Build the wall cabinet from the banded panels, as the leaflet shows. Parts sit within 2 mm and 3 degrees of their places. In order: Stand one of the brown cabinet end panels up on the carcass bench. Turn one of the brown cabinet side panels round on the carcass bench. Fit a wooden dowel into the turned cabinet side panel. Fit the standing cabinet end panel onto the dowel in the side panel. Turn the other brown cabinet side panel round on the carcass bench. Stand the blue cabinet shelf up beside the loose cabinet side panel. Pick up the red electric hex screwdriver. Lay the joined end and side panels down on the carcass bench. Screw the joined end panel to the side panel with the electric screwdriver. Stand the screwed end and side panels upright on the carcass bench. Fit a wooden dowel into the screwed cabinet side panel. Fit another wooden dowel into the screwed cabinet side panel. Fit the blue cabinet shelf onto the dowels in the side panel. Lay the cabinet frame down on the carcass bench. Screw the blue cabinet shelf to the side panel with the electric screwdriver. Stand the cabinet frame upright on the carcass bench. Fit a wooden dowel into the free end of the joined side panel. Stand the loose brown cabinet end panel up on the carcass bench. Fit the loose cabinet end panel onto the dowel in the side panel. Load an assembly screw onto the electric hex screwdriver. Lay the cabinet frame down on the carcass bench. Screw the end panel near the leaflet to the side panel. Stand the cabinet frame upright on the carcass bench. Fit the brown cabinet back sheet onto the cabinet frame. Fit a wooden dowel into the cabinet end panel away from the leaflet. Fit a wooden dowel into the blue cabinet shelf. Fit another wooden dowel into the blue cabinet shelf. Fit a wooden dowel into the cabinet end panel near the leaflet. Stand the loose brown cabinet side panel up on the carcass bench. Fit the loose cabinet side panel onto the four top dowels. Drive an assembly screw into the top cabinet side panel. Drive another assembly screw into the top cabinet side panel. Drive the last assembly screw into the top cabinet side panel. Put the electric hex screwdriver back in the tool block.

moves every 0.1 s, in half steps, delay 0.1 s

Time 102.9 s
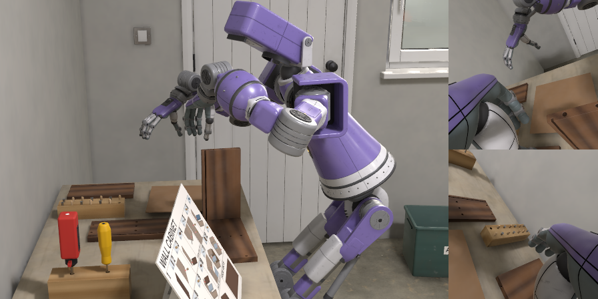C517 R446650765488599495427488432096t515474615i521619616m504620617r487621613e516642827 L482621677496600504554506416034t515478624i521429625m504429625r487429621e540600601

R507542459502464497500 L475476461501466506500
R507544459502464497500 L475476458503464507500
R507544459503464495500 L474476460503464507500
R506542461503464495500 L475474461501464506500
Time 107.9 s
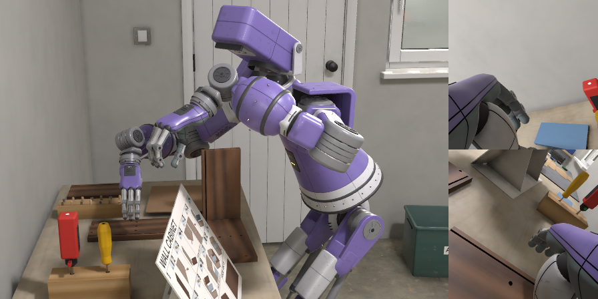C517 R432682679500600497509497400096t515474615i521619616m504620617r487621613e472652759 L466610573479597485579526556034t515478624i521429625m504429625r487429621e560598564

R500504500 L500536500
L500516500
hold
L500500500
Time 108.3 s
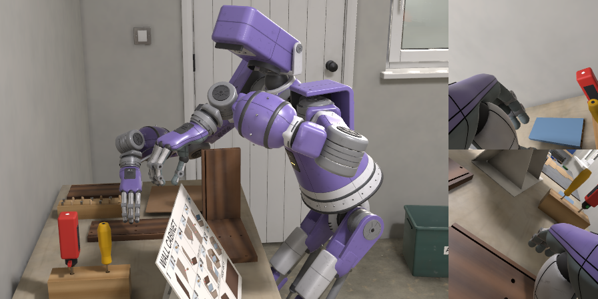C517 R432684679500600497509497400096t515474615i521619616m504620617r487621613e473652759 L466619574479597486579526556034t515478624i521429625m504429625r487429621e562600564

hold
R500502500t500499499i500501499m500501499r500501500
R500514500
R501528499
R501534499
R500532500
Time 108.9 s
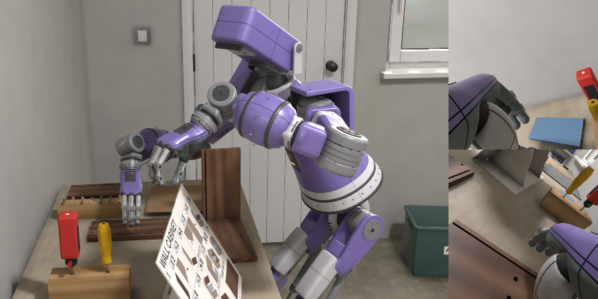C517 R432687679500600497509497400096t515475615i521620615m504621616r487622613e473653758 L466619574479597486579526556034t515478624i521429625m504429625r487429621e562600564

R500530500t501499500
R500528500
R499526501
R500522500
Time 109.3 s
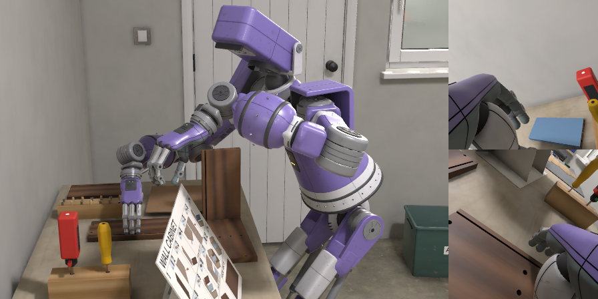C517 R432694679500600497509497400096t515473614i521620615m504621616r487622613e475655758 L466619574479597486579526556034t515478624i521429625m504429625r487429621e562600564

R500512500
hold
hold
Rt500503502i500498502m500498502r500497501
R500504500t500504502i500499501m500499501
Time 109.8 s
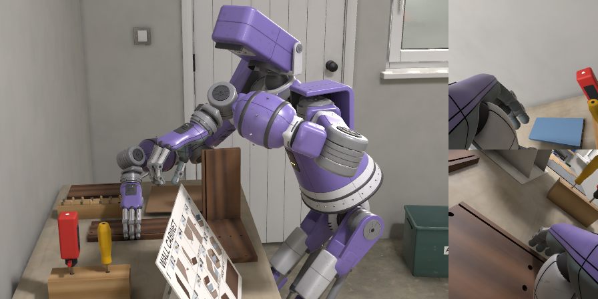C517 R432697679500600497509497400096t515473615i521620615m504621616r487622613e476656758 L466619574479597486579526556034t515478624i521429625m504429625r487429621e562600564

R500508500t500514506i500493503m500496501r500498501
R501510499t500502500i500498501m500498500
R501508499t500509503i500494502m500496501r500495504
R501510499t501517506i499490504m500495502
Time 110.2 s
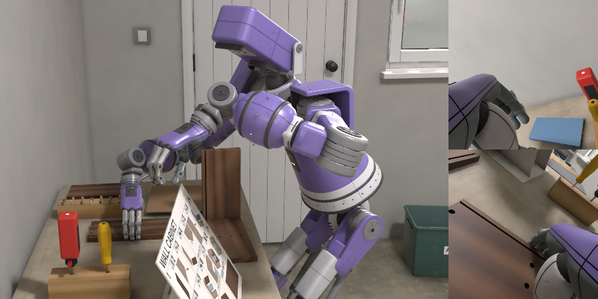C517 R432698679500600497509497400096t515478617i521616617m504618617r487619614e476656757 L466619574479597486579526556034t515478624i521429625m504429625r487429621e562600564

R500512500m500495502
R500500500t500514505i500494503r500498501
Rt500515505r500498501
Rt500514504i500493503m500498501r500498501
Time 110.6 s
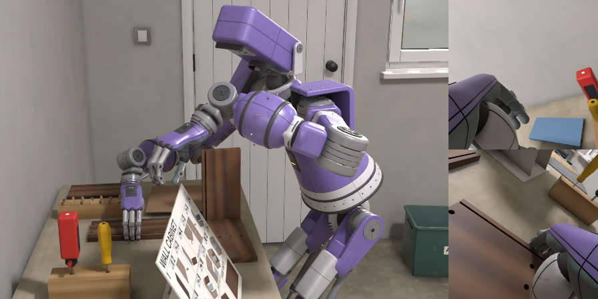C517 R432698679500600498509498400096t515481619i521613619m504614619r487614618e476656757 L466619574479597486579526556034t515478624i521429625m504429625r487429621e562600564

Rm500497501r500497501
Rt499515504i500492503
Rm500497501
Rt499519505i500490504m500496502r500497501
Rt499521506i500489504
Rt499522505i500488504m500495502
Rt499523505i500487504m500494502
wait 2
R501500499
R501494499
R501490499
